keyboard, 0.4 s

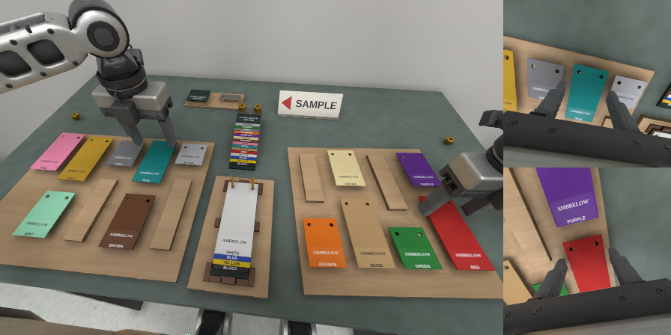R 345 344 181, 0 100 0, 100 0 -2, 66. L -204 322 330, 0 100 0, 100 0 -10, 63. Base. Head 6 52. Camera 374, 0 78 62, 100 0 0

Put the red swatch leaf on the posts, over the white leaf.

R> f4
